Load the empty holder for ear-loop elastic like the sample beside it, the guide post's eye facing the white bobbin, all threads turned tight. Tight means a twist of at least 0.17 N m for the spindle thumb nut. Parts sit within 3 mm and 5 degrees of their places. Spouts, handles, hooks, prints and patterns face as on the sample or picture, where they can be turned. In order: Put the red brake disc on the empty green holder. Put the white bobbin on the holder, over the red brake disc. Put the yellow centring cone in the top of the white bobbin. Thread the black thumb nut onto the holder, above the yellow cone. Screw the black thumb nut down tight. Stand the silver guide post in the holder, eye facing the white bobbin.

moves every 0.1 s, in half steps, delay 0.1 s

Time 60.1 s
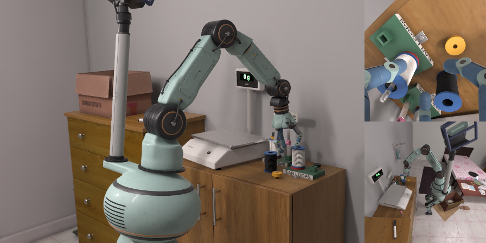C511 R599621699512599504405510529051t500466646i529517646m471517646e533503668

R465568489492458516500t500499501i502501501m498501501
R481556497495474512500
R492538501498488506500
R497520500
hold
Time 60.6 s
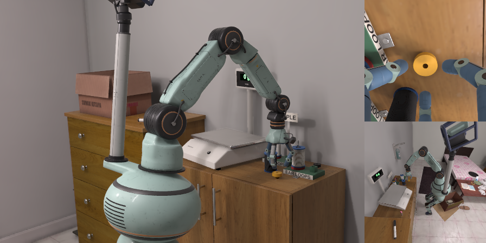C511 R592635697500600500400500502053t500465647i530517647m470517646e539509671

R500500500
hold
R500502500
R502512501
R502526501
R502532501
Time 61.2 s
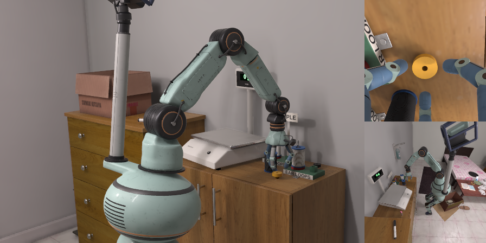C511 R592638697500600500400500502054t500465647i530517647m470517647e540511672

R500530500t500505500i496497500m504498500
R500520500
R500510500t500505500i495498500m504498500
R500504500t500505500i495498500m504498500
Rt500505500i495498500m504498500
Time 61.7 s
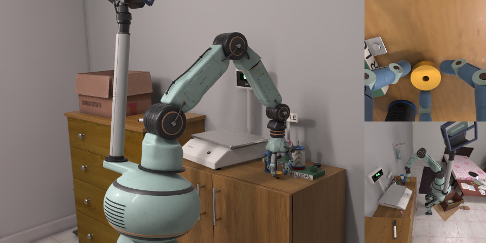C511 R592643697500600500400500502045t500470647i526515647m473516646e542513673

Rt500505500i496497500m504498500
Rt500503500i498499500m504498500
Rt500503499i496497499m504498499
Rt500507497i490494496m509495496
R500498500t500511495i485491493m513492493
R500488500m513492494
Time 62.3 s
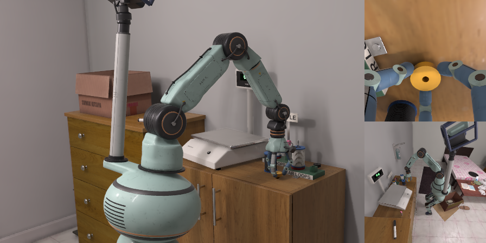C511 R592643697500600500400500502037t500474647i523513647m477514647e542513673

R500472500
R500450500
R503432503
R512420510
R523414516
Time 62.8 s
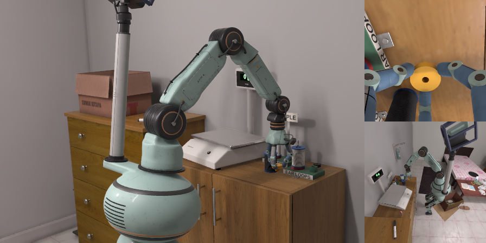C511 R592631698500600500400500502035t500475646i522513646m477513646e536506670

R535416527
R547424534
R556430542
R558438543
R554448542
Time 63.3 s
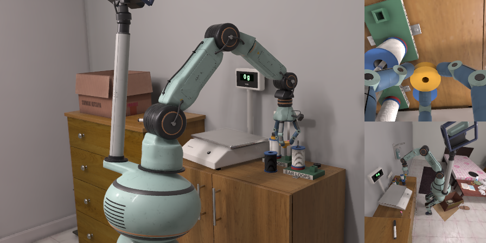C511 R602611705500600500400500502035t500475646i522513646m477513646e535506670

R547458537
R535484527
R520508514
R509512505
hold
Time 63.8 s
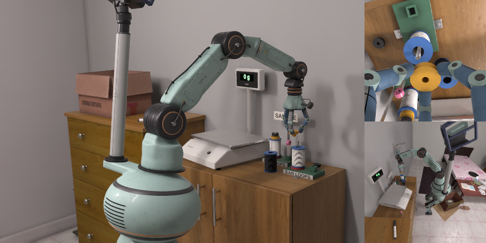C511 R613604713500600500400500502035t500475646i522513646m477513646e541513674

hold
hold
R507504498
R512508495
R516508493
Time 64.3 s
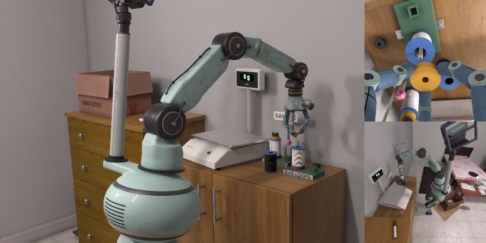C511 R614605713500600500400500502035t500475646i522513646m477513646e542514674

R516506493
R508510496
R503512500m513494495
R500512500
R500512500
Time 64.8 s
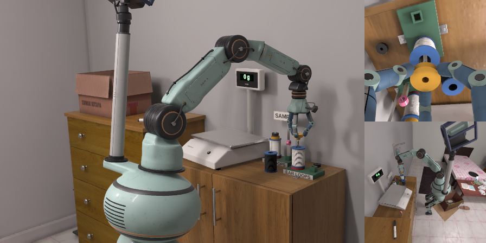C511 R617607712500600500400500502035t500475646i522513646m477513646e544516674

R500508500
hold
hold
hold
R500508500
R500520500
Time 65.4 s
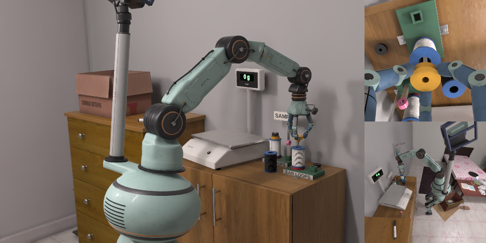C511 R617609712500600500400500502035t500475646i522513646m477513646e544516674

R500530500
R500536500
R500532500
R500522500t500507497i489495495m510495496
R500512500t500503499i496498499m503498499
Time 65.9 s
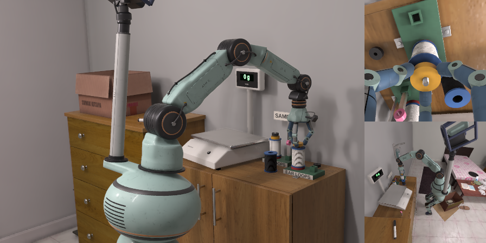C511 R617617712500600500400500502036t500475646i522513646m477513646e546519675

R500506500t500499500i501500500m499501500
Rt500497500i503501500m497502500
Rt500495500i504502500m496502500
Rt500492500i507504500m494504500
Rm496502500
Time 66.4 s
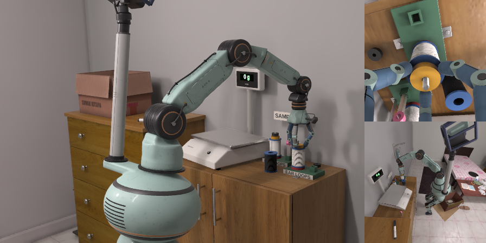C511 R617618712500600500400500502044t500471646i526515647m473515646e547520675

hold
R500498500i501501500
R500486500
R500468500
R500444500501502498500
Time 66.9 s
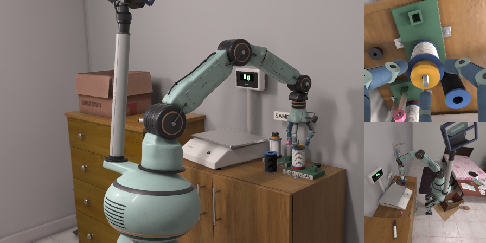C511 R617615712500600500400500502053t500465646i530518647m470517646e546518675

R503428503503502497500t500504500i496498500m503498500
R521436515502502494500t500503500i496497499
R543462530504502493500t500504500i497498500
R556510539502502494500t500503499i495497499m504498499
R564550542504502495500t500499500i500500501m500500501
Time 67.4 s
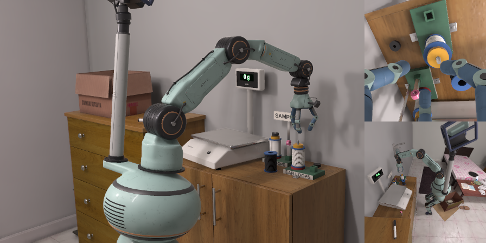C511 R625603717505600502400505504045t500469646i526515646m474515646e547521676

R564572542504502495500t500504500i495497499m505497499
R561574543502502494500t500500501i501501501m499501501
R553578539502502494500i501501500
R546586533504502493500
R533586520504502493500
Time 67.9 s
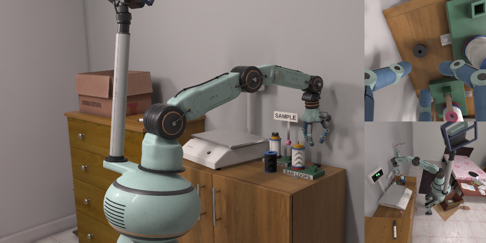C511 R640624728509599504401509506044t500470647i526515647m474515647e559551683

R519580511504502495500
R509564505503502497500
R503544503
R502520501501500498500
R500508500
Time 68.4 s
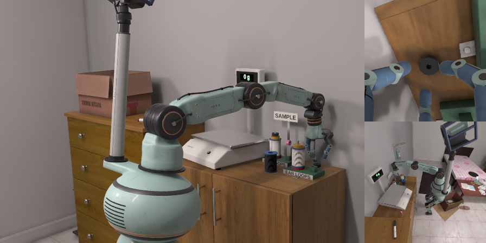C511 R643639729512599506401511507045t500470647i526515647m474515647e561561684

hold
hold
R498512499
R497524497
R497530497
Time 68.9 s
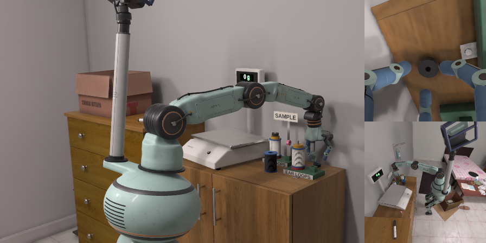C511 R642641729512599506401511507045t500470647i526515647m474515647e561561684

R498528499500500497500t500505500i496497500m505497500
R500520500
R500510500500500500500t500505500i496497500m505497500
Rt500505500i496498500m505497500
Rt500505500i496498500m505497500
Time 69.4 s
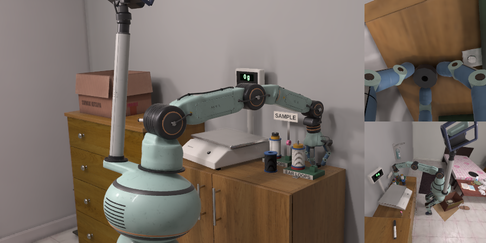C511 R642646729512599506401512507033t500476647i522512646m479512647e561562684

R502504501t500505500i496498500m505497500
Rt500502499i498499499m503498498
Rt500506497i492496497m508495496
Rt500510495i487493494m513492493
R502500501t500511495i486492494m514492493
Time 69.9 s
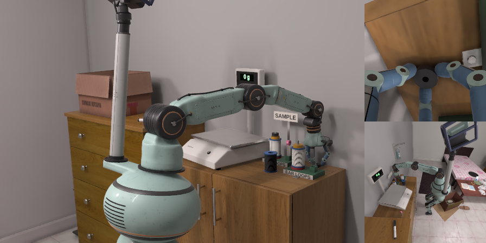C511 R642646729512599506401512507029t500478647i520512646m481511647e561563684

R500488500
R500470500
R500444500
R498426499
R493412496500498500500
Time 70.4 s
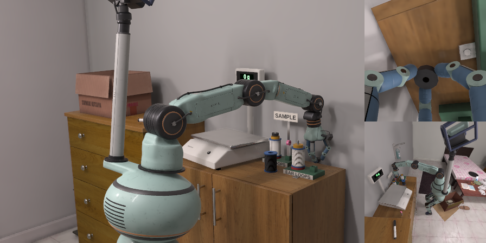C511 R642637729513599506401512507028t500479646i520511646m481511646e560558683

R484406492500496500500
R464408483499494502500
R447422477499490502500
R432434469499488502500
R423442465499486502500
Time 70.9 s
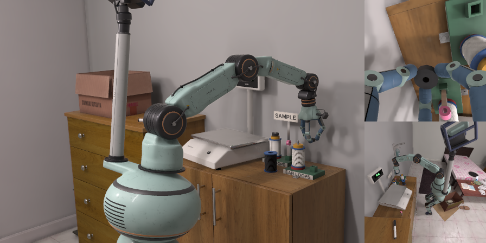C511 R633614725512599507401512501028t500479646i520511646m481511646e553534680

R423454465500486503500
R432470469500486503500
R454494477499490502500m515493493
R475512487
R490514497499498502500
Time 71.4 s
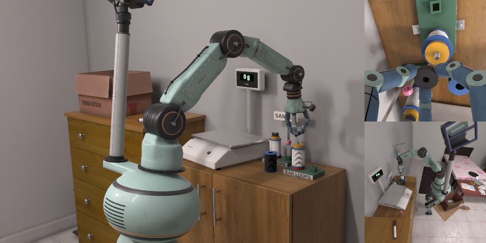C511 R616607717511599508401512491028t500479646i520511646m481511646e539511673

hold
R500500500
hold
R501500498
R503502497499500502500
R504504493
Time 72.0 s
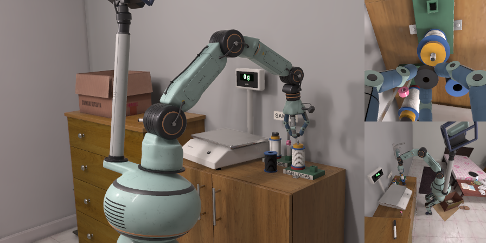C511 R616608716510599507401511490028t500479646i520511646m482511646e540511673

R503504490500500503500
R502504488500500503500
R502502488499500502500t500509496i485493493
R503504490497500503500
R503504490
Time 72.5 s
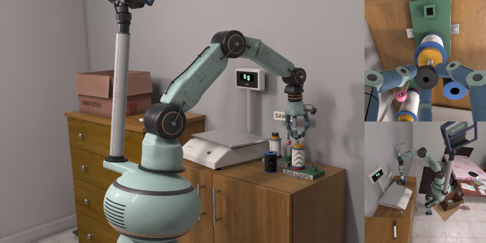C511 R616609713508599506401509490028t500479646i520511646m481511646e541512673

R503504490
R501506493
R500508497499500502500
R500512500
R502512501500500500500
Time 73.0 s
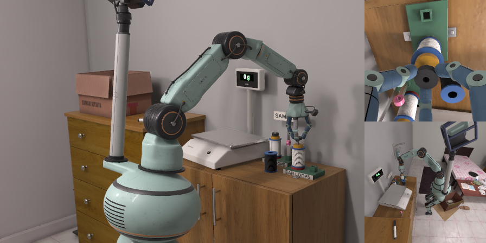C511 R617611712507600506401507490028t500479646i520511646m481511646e542513672

R500510500
R500508500
R500506500
R500506500
R500506500
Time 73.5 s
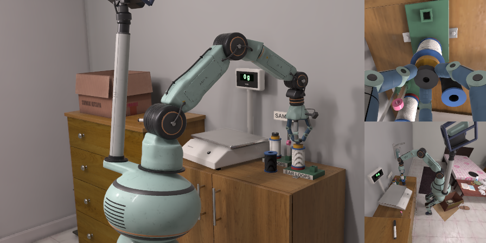C511 R617613712507600506401508490028t500480646i520512646m481511646e543514673

R500506500
R500500500
hold
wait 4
R500500500500548500500t500510496i483492491m517492491
R500500500500596500500t500512495i481490490m519491490
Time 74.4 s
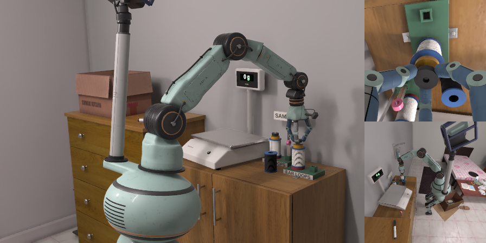C511 R617613712507600506400508494028t500479646i520511646m481511646e543514673

R500500500500616500500m520490490
R500500500498614499500i480490490
R500500500497614500500
R500500500499616502500
R500500500500616500500
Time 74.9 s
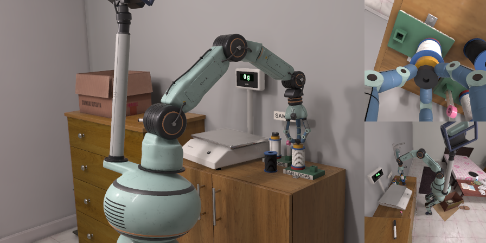C511 R617613712508600496446508584027t500479646i520511646m482512646e542515675

R500500500498616499500
R500500500498614499500
R500500500500618500500
R500500500500616500500
R500500500500614500500i479492489m518488490
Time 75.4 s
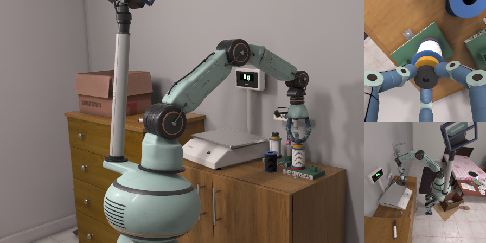C511 R617613712501600491549507587027t500479646i520511646m483512646e545519677

R500500500500614500500
R500500500500614500500
R500500500499616502500
R500500500499616502500
R500500500498616499500
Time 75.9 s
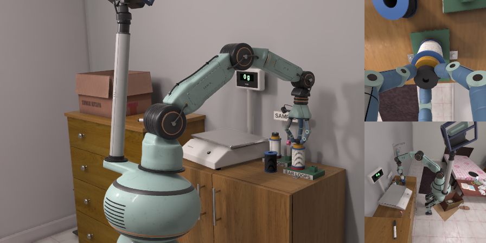C511 R617613712492600495600508498027t500479646i519511646m482511646e549523677

R500500500498616499500
R500500500500614500500
R500500500500614500500
R500500500500616500500
R500500500498616499500
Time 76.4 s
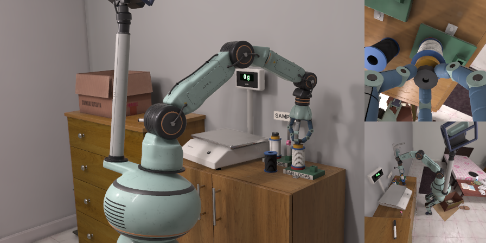C511 R617613712492600505545508411027t500479646i519511645m481511646e549521674

R500500500498616499500
R500500500499614502500t500510496i485493493m515493493
R500500500499616502500t500503499i495497498m505497498
R500502500498608499500t500499500i501500500m499500500
R499500502498568499500t500497500i502502500m497501500
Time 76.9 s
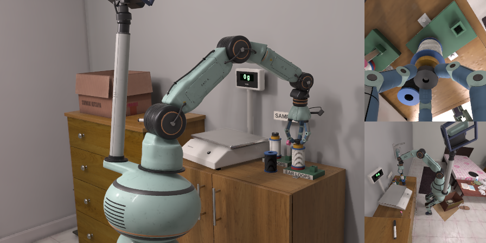C511 R617613712501600509436508424029t500478646i520512646m480512647e545515672

R499500502500524500500t500496500i503502500m497502500
R500502500t500497500
Rm498501500
R500500500500492500500t500498500m498501500
R500500500500452500500
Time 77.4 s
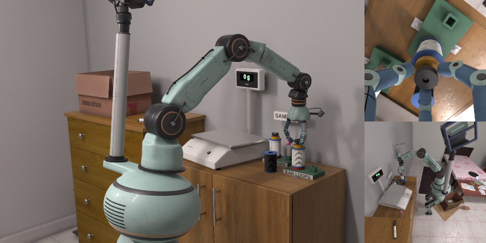C511 R617613712502600509429508430037t500474646i523513646m477513647e544515672

R500500500499408502500
R503500500497388500500t500499501i501500501
R503500500498384499500
R500500500500382500500
R499500502500384500500
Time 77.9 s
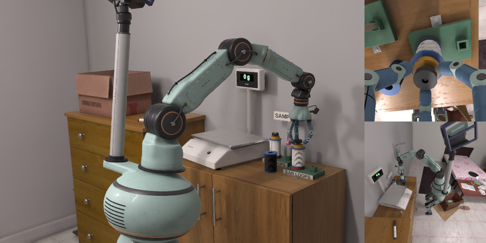C511 R617613712495600505519506402040t500472647i524514647m476514647e547519673

R499500502501384498500
R500500500501382498500
R500500500501384498500
R500500500501386498500
R500500500501384498500
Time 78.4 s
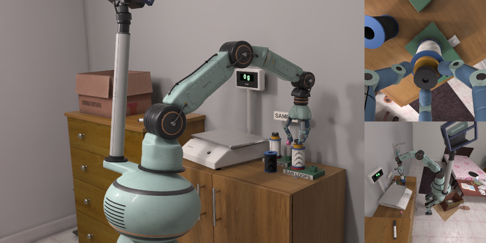C511 R617613712494600498596505472040t500472647i524514647m476514647e548521675

R500500500501384498500
R499500502501384498500
R499500502503386500500
R500500500503384500500
R501500498503384500500
